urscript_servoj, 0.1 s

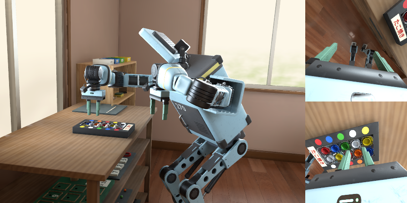R joints 127 18 -76 73 86 -103 1, 616 -106 100, 0 0 -100, 80 -60 1, 35. L joints 135 40 -77 131 -73 100 -87, 373 143 132, 1 1 -100, 0 -100 -1, 110. Torso joints 254. Base. Camera 1035 1325 453, -46 -87 -19, -89 46 4
servoj([2.2110, 0.3198, -1.3339, 1.2685, 1.4991, -1.8027, 0.0180]) # right
rq_move(174) # right
servoj([2.3630, 0.7036, -1.3451, 2.2834, -1.2668, 1.7410, -1.5230]) # left
rq_move(0) # left
set_torso([0.254])
set_base([0.000, 0.000, 0.0000])

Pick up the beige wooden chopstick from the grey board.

servoj([2.2054, 0.3604, -1.3272, 1.2957, 1.5017, -1.8155, 0.0217]) # right
set_base([0.000, 0.006, 0.0154])
